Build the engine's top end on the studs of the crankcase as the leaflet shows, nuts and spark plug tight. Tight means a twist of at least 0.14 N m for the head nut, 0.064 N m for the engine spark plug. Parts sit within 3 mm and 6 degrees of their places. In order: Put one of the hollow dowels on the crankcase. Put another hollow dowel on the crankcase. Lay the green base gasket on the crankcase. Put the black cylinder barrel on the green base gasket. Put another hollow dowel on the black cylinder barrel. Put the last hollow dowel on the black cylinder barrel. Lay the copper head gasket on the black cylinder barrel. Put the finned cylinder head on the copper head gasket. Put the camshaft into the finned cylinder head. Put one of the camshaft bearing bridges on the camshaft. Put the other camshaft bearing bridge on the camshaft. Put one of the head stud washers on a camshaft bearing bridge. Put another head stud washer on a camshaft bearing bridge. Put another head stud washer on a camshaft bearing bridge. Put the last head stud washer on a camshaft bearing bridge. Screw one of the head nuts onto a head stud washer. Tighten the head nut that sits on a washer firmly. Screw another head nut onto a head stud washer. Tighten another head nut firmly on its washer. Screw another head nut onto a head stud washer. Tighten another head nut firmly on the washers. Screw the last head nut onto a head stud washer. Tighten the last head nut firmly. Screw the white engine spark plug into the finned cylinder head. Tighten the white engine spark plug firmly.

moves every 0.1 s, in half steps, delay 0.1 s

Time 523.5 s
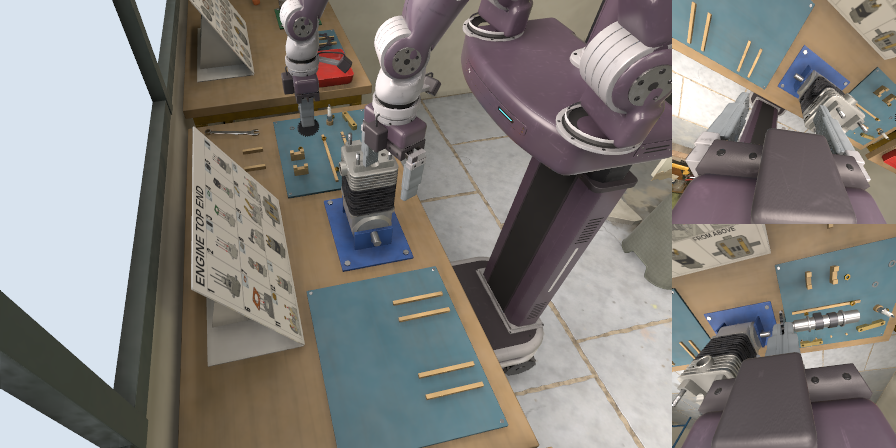C548 R483641456501600500479500598003e526530468 L522624385499600501441499581094e565513389

R537406454 L519512399498472501500e498510448
R538408452 L518512410498474499500
R535408454 L514508425498474499500
R537410454 L510506449496476499500
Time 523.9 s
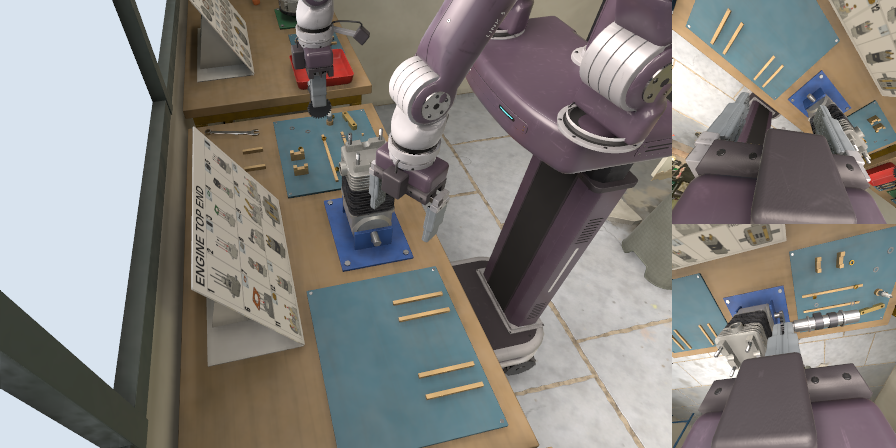C548 R491622446500600501480500598003e538517465 L526627364499600501426499567094e565514378

R537410454 L506502469496480501500
R540420451 L504500485498488501500
R543434448
R537458456
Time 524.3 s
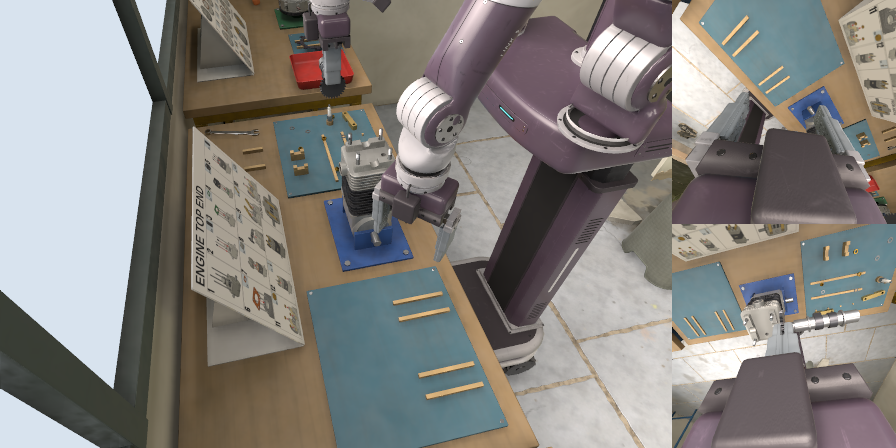C548 R499604436500600501480499598003e550509464 L527628355499600500417499556094e565515374

R525480468
R520490472
R521494477 L501498502
R523492477
